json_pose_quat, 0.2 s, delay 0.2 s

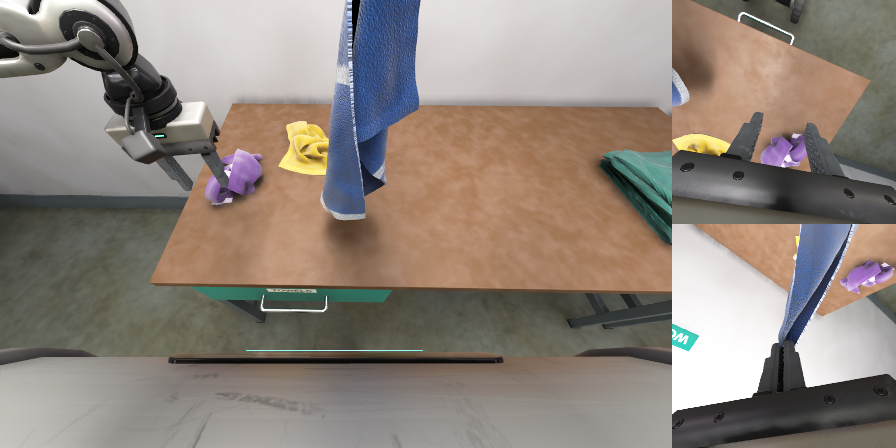R 420 -42 1429, 71 11 -69, -56 68 -47, 3. L 375 225 1053, 0 0 -100, -13 99 0, 51. Base. Head 0 58. Camera 109 0 1338, 53 0 -85, 0 -100 0
{"right": {"position": [0.420, -0.042, 1.429], "rotation": [0.377, -0.385, 0.835, -0.108], "gripper": 0.003}, "left": {"position": [0.375, 0.225, 1.053], "rotation": [0.001, -0.064, 0.998, -0.002], "gripper": 0.051}, "base": [0.000, 0.000, 0.000], "head": [-0.001, 1.011]}

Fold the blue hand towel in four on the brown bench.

{"right": {"position": [0.419, -0.042, 1.429], "rotation": [0.378, -0.384, 0.836, -0.108], "gripper": 0.001}, "head": [-0.002, 1.010]}
